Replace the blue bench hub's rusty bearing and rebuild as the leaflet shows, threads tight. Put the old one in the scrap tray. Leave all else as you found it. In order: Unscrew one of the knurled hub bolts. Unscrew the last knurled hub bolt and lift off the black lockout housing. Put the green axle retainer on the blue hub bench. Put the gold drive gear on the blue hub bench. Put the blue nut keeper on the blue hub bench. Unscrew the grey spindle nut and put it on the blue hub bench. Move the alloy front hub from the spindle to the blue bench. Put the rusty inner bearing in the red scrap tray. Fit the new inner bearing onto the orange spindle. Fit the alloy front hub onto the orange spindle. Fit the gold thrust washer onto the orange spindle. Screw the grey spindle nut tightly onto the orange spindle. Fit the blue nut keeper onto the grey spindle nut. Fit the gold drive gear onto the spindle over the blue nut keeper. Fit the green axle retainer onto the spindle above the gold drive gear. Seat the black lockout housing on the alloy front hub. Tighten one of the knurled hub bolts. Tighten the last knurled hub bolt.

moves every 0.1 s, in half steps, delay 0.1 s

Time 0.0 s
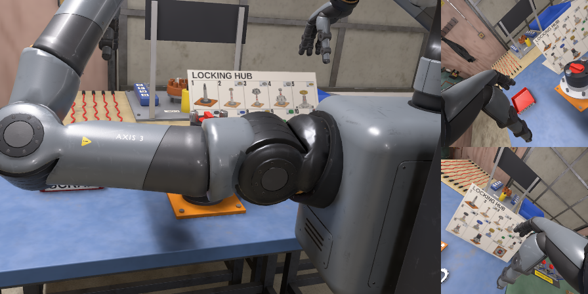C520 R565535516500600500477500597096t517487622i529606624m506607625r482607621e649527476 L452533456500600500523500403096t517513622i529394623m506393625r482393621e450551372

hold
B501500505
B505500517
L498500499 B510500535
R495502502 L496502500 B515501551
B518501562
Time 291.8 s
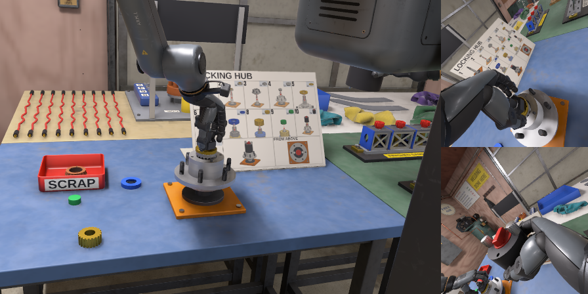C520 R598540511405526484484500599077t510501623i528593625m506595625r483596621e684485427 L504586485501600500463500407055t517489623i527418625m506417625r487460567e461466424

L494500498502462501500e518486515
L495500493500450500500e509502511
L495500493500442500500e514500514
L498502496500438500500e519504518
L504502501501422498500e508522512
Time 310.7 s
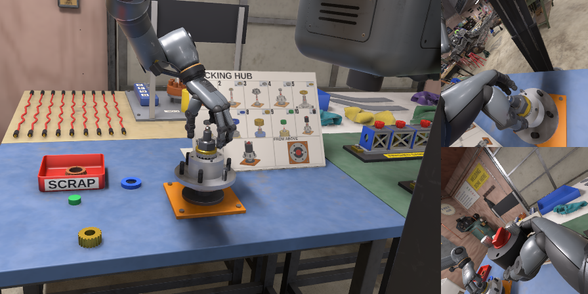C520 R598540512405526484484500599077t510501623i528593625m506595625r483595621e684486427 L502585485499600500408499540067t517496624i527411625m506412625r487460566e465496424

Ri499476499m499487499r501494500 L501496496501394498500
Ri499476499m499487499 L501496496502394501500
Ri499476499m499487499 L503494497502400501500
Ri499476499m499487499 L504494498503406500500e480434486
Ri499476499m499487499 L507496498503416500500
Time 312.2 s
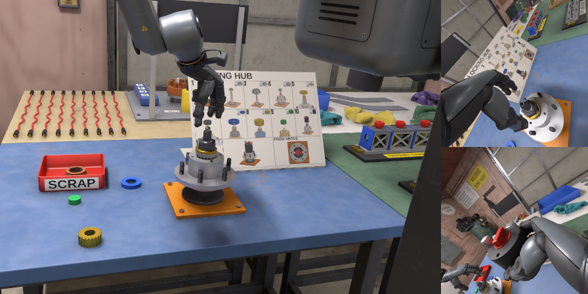C520 R598540511405526484484500599077t509501623i528593625m506595624r483595621e684486427 L501571485500600499459499409067t517496624i527411625m506412625r487460566e456458415

Ri499476499m499487499r501494500 L462534508500468500500e509510518
Rt509542496i499475499m499486499 L457540508502466501500e499526510
Ri499475499m499486499 L452544507502464501500e499532510
Ri499476499m499486499r501493501 L452544507502464501500e496536505
Ri499476499m499487499 L457542508502466501500e493540499
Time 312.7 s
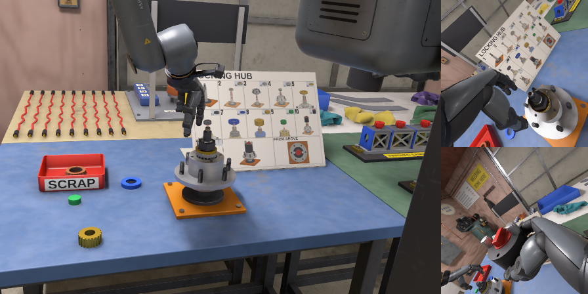C520 R598540511405526484484500599077t509501623i528593625m506595625r483596621e684486427 L491580488500600499488499401067t517495624i527411625m506412625r487460566e459461419

Ri499476499m499487499 L458542509502466501500e494548500
Ri499476499m499487499 L455544510502464501500e493548496
Ri499476499m499487499r501494500 L457542508500464500500e491554492
Ri499476499m499487499 L457542508500464500500e492558488
Ri499476499m499487499 L455542510502464501500e495562488
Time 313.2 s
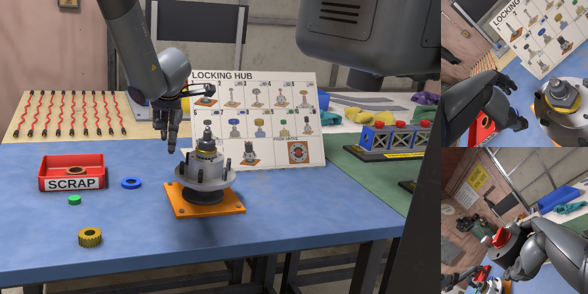C520 R598540512405526484484500599077t509501623i528593625m506595625r483595621e684486427 L479592491500600499522499402067t517495624i527411625m506412625r487460566e457474418

Ri499476499m499487499 L457542508503466500500e497562487
Ri499476499m499487499r501493501 L457542508503466500500e500564484
Ri499476499m499487499 L455542510502464501500e506564490
Ri499476499m499487499 L457542508502464501500e513556497
Ri499476499m499487499r501494500 L460540508502466501500
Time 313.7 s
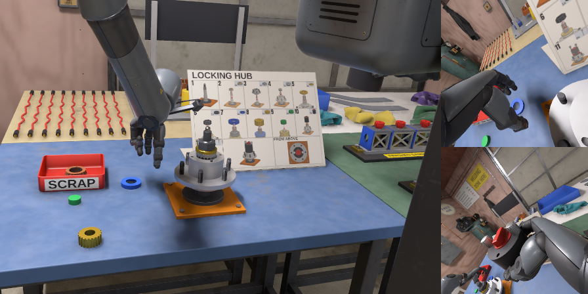C520 R598540511405526484484500599077t509501623i528593625m506595625r483595621e684486427 L468603493500600499550499414067t517495624i527411625m506412625r487460566e457490415

Ri499476499m499487499 L460536508502468501500
Ri499476499m499487499 L468530507502474501500
Ri499476499m499487499 L478522505500482500500
Ri499476499m499487499r501493501 L486514501500488500500
Ri499476499m499487499 L490506499502492501500
